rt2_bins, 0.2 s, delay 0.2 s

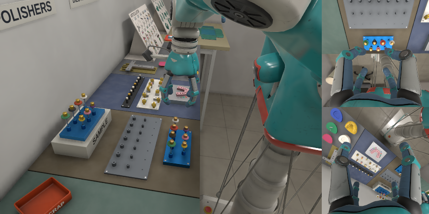R 354 -223 1182, 0 0 -100, 0 100 0, 126, tips 0 -73 123, 72 0 123, 0 72 123, -72 0 123. L 364 181 1051, 0 0 -100, 78 -63 0, 60, tips 0 36 123, 36 0 123, 0 -37 123, -36 0 123. Camera 293 676 1341, 20 -81 -55, -96 -26 4

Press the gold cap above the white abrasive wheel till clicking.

1 128 128 128 128 128 128 0 128 128 128 128 128 128 128 128 128 128 128 128 128 128 128 128 128 128 134 128 128 128 128 128 128 128 128 128 128 128 128
